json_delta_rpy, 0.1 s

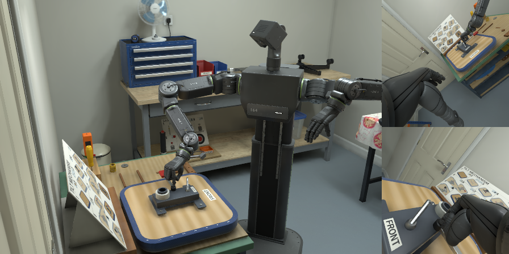R 580 -275 133, 36 -1 -93, 90 -26 35, 0, tips 17 37 68, 15 39 104, 5 36 63, -9 34 56, -19 32 50. L 428 252 370, 0 0 -100, -71 70 0, 81, tips 13 10 103, 18 -89 104, 3 -90 105, -11 -90 102, -24 -88 86. Base. Camera 1728 308 890, -85 -37 -36, -40 92 -1

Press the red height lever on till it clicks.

{"right": {"position": {"x": -0.4, "y": 0.1, "z": 0.3}, "grip": 0.01}, "left": {"position": {"x": -0.5, "y": 0.1, "z": 0.1}}}
